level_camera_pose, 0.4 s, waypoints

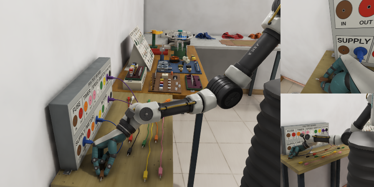R -121 522 549, -5 71 -70, -100 0 6, 2, tips 15 33 125, 16 57 126, 7 43 74, -10 40 66, -21 39 60. Base. Camera 532, 0 42 91, 100 0 0
R470630387495571430400500506002t500500500i500500500m500500500r500500500l500500500 B500500500

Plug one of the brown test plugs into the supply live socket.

R470628387493569428401504513000t501513496i503485495m500500496r500500496l500500496
